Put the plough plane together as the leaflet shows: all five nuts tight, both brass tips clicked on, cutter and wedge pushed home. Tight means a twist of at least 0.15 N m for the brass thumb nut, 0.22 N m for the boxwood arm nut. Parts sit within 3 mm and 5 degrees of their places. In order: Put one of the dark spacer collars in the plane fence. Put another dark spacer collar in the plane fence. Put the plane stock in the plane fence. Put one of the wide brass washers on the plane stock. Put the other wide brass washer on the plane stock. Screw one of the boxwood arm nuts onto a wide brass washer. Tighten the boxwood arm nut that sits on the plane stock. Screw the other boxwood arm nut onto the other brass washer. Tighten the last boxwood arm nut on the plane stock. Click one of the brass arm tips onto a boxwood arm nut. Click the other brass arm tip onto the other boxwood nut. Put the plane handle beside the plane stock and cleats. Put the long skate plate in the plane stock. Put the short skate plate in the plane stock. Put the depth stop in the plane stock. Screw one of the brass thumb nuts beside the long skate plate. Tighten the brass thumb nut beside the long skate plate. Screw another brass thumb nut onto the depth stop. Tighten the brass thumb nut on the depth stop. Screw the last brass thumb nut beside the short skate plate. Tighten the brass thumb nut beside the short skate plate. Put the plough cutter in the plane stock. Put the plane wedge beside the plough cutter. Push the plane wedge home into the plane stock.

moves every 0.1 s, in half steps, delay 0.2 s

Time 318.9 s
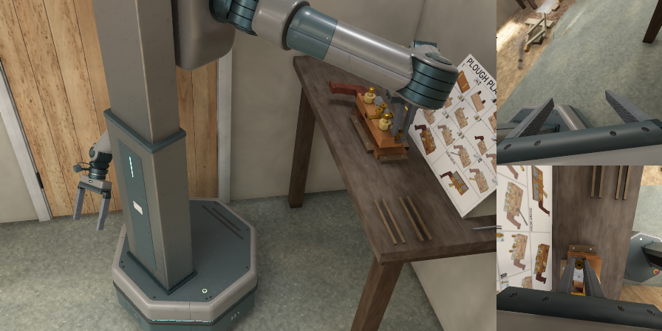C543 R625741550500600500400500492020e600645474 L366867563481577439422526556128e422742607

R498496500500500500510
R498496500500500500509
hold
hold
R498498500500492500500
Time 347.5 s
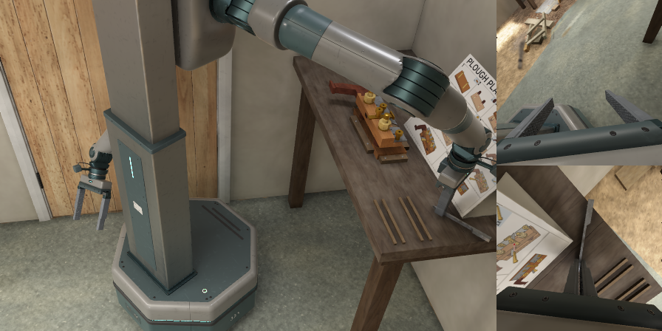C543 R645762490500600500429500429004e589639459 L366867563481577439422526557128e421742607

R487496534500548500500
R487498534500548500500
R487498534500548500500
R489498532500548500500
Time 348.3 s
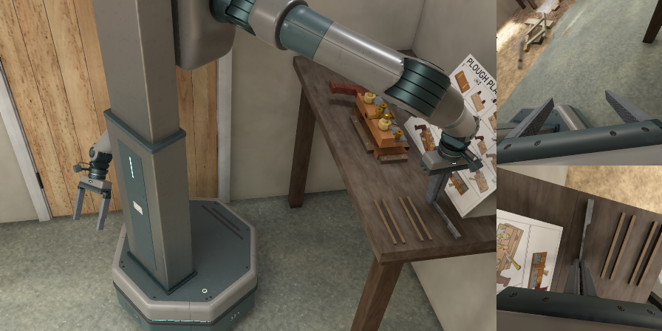C543 R642762501500600500403500476004e590641461 L366867563481577439422526557128e421742607

hold
hold
hold
R498500500500500500510
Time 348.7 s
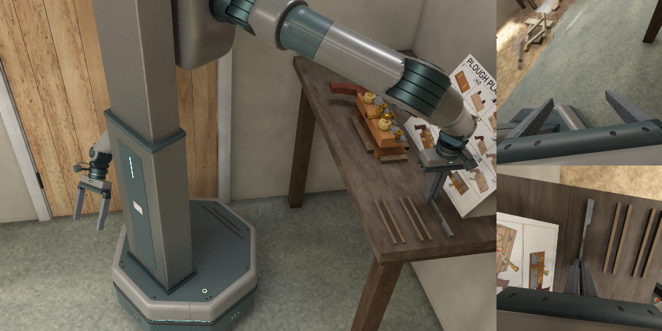C543 R642763503500600500401500484004e591641461 L366867563481577439422526557128e421742607

hold
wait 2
R498496500
R498486500
R498472498500496500500
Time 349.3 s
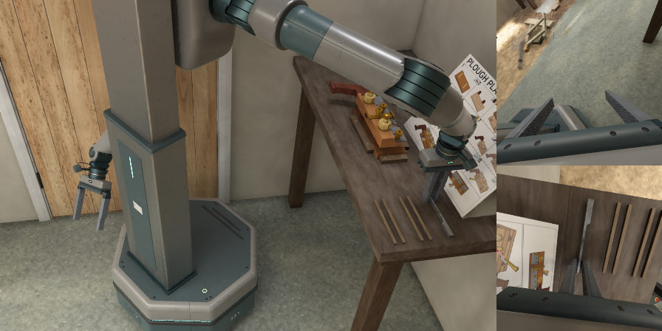C543 R642763503500600500401500484014e591641461 L366867563481577439422526557128e421742607

R500462492500480500500
R500462486500458500500
R501468478500434500500
R503478472500414500513
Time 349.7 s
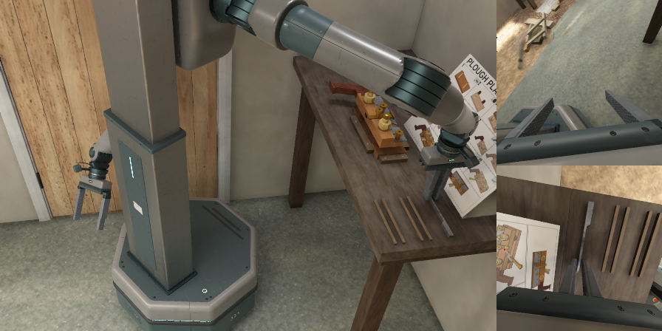C543 R642759502500600500402500481014e590640460 L366867563481577439422526556128e421742607

R503486466500404500500
R503488464500400500500
R503488464500398500500
R503488464500396498500
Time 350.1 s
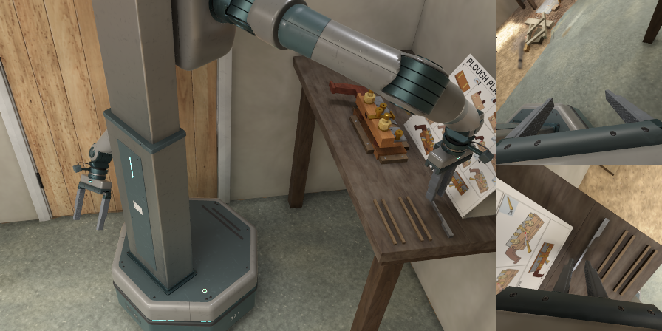C543 R642756498500600500419500441027e588637458 L366867563481577439422526557128e421742607

R503490466500396498500
R503490464500396500500
R503490464500396500500
R503490464500396500500
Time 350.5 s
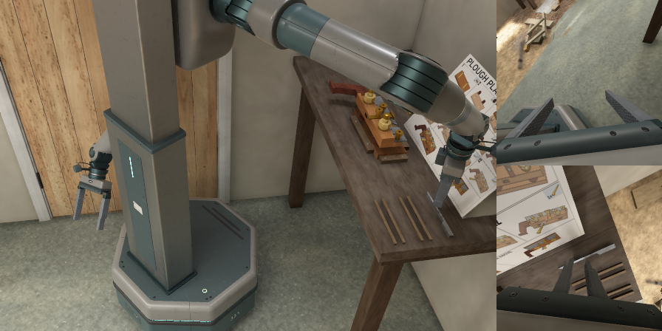C543 R643754492500600500466500406027e586635456 L366867563481577439422526557128e421742607

R503490464500396500500
R503490464500398500500
R503490464500398500500e492496490
R503490464500398500500e490498490
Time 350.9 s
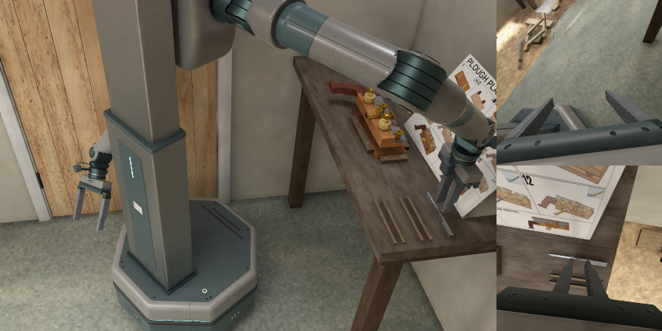C543 R644753486500600500525500403027e584633455 L366867563481577439422526557128e421742607

R505488464500396500500e490498490
R503488464500396500500
R503490464500396500500
R503490466500398500500
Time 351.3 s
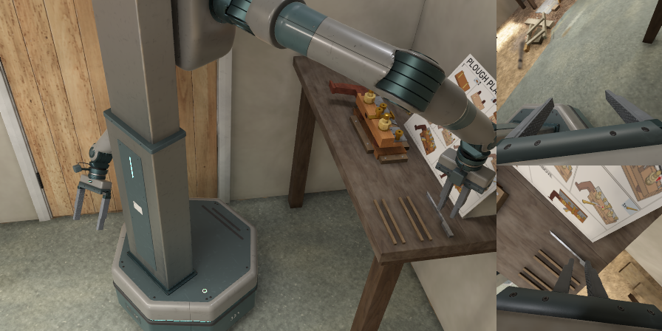C543 R645751480500600500575500433027e583632453 L366867563481577439422526557128e421742607

R503494468500400500500
R501498472500410500500
R501508478500434500500
R500516486500462500500
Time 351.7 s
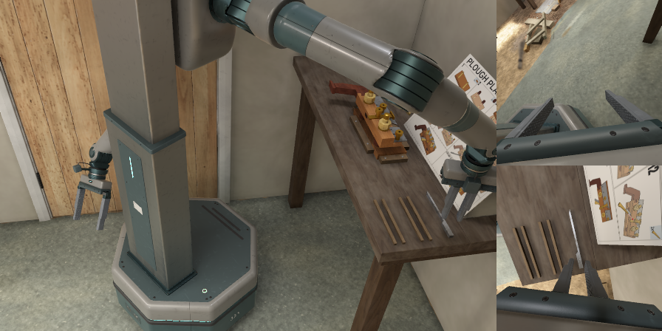C543 R646750474500600500599500486027e582631452 L366867563481577439422526557128e421742607

R500516494
hold
hold
hold
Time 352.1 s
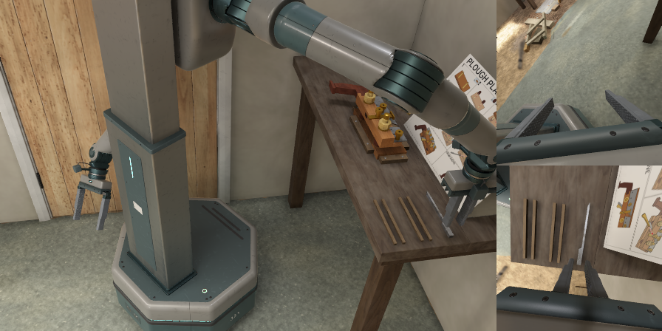C543 R646753471500600500599500516027e582632453 L366867563481577439422526557128e421742607

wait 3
R498498502
hold
hold
R498508502500500498500
R498520502
R498536502
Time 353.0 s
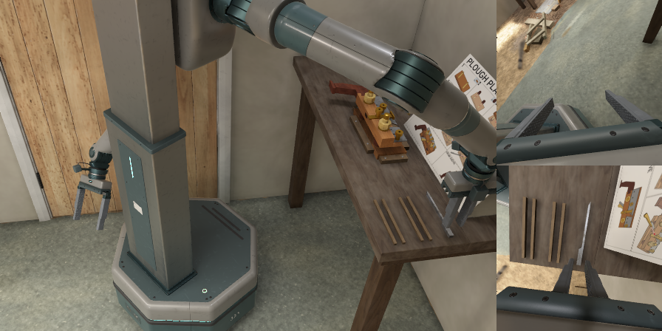C543 R646753471500600500599500516027e582632453 L366867563481577439422526557128e421742607

R498544500
R498542500
R500530500
R498518500
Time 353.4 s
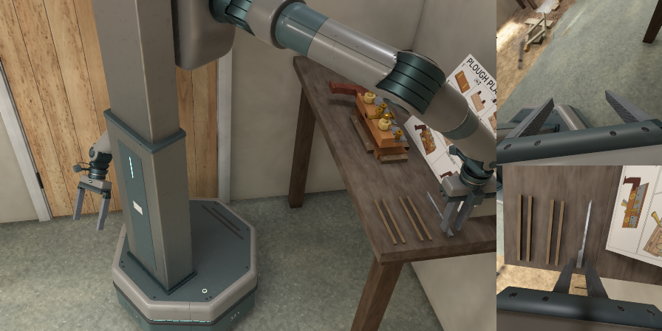C543 R646758471500600500599500516027e584634455 L366867563481577439422526557128e421742607

hold
R498500500
R498498500500500500473
hold
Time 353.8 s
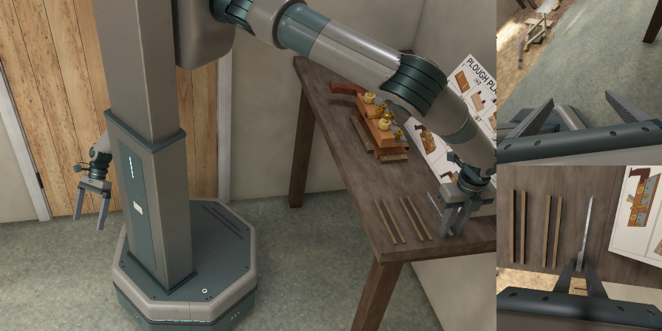C543 R646763471500600500599500516027e586636456 L366867563481577439422526557128e421742607

hold
hold
R498496502
R498486502
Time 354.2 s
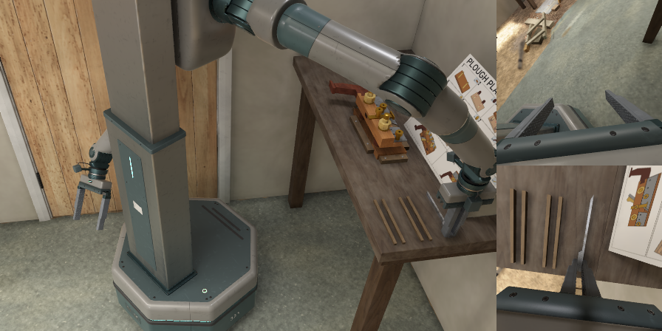C543 R646763471500600500599500516011e586636456 L366867563481577439422526557128e421742607

R498470504500502500500
R492450510500506500500
R485434522500512500500
R471428545500524500500
R462428563500536500500e467468473
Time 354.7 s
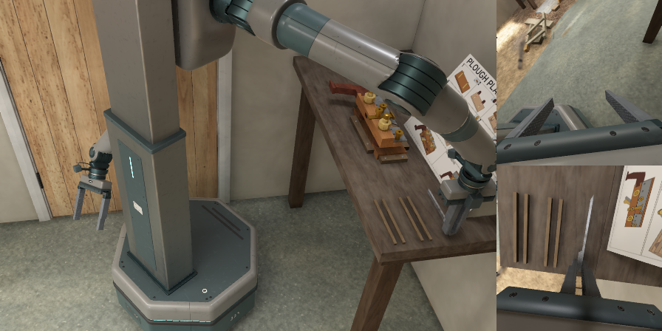C543 R646759471500600500599500515011e584634455 L366867563481577439422526557128e421742607

R454430577500544500500e471476477
R452430583500546500500
R450432583500548500500
R450432583502548500500
